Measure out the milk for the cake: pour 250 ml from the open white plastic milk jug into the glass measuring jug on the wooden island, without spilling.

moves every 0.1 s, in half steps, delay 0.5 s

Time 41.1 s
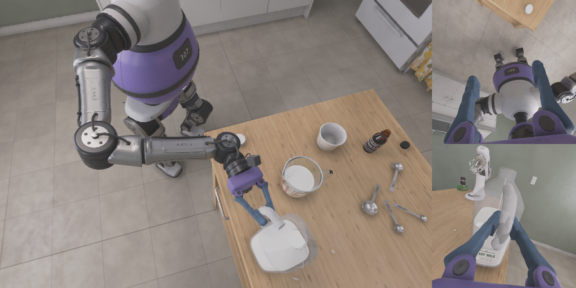C562 R528656279546498411411498454007e425638320 L510587418500600500452500413100e496561492

R497504506e507506501
R499502501e503498500
hold
hold
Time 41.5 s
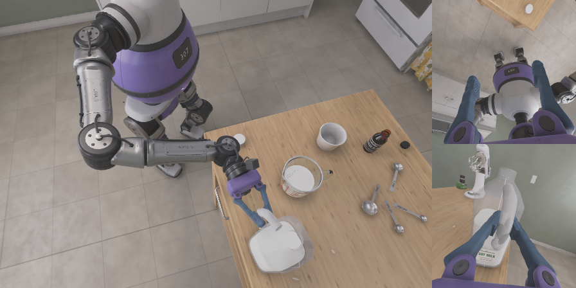C562 R528660279545496411411499455007e426640320 L510587418500600500452500413100e496560492

R501506501497500497515
hold
hold
hold
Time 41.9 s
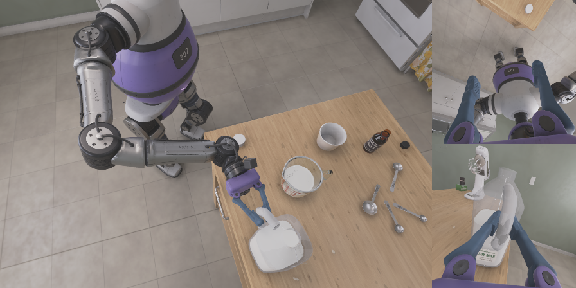C562 R527661279545494411411499455007e427641320 L510587418500600500452500412100e496561492

R499504499
R497502500
R496500504501500501527
R496498507
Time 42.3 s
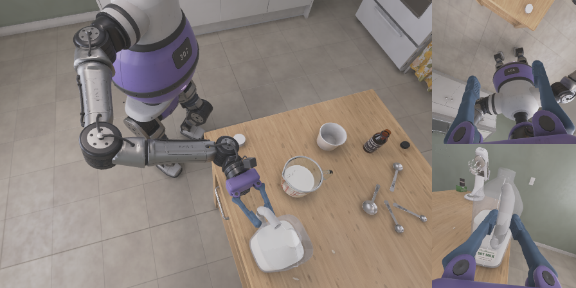C562 R527661280545493411411500455022e427641320 L510587418500600500452500413100e496561492

R496498507503500503500
R496502507507500504500
R495502511510500504500
R491500519507500504500
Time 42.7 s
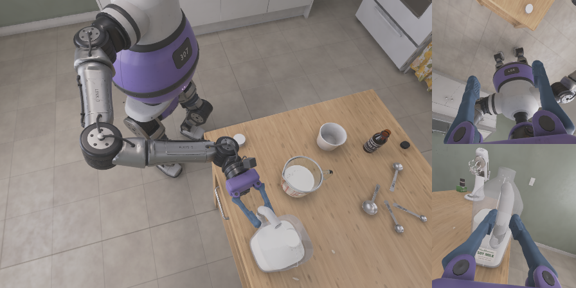C562 R527661280545493411411500455023e427641320 L510587418500600500452500413100e496561492

R485498530503500503500
R476492546507500504500
R470484560516500507511e484480496
R470474560523502511500
